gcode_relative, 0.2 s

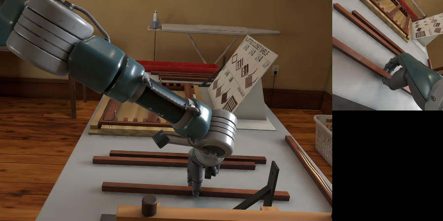R 469 -442 17, 0 -1 -100, 37 93 -1, 12, tips 15 34 124, 24 61 125, 6 61 125, -10 40 64, -21 39 58. Base. Camera 166 -991 464, 34 86 -38, 93 -35 5

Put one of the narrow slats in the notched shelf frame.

G91 G1 X0.0 Y0.0 Z0.0 A0.0 B0.0 C0.0 S0.0
M100 (thumb) 0.1 1.2 -1.0
M100 (index) -0.1 -1.5 -1.5
M100 (middle) -0.4 -1.3 -1.4
M100 (ring) 0.0 0.0 -2.7
M100 (little) 0.2 0.0 -1.4
